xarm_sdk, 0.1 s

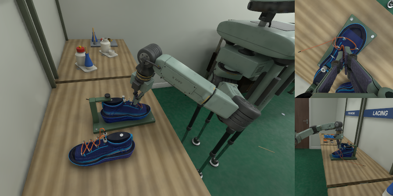R 712 -99 134, 7 -20 -98, -43 88 -21, 2. Base. Camera 954 359 577, -43 -64 -64, -87 48 10
arm.set_servo_cartesian([712.0, -99.4, 133.9, -167.9, -1.6, -153.9])
arm.set_gripper_position(11)
base.move(0.0, 0.0, 0.0)

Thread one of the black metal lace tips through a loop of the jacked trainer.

arm.set_servo_cartesian([714.4, -101.1, 134.9, -164.1, -4.8, -147.1])
arm.set_gripper_position(2)
base.move(-0.1, 0.0, 0.0)
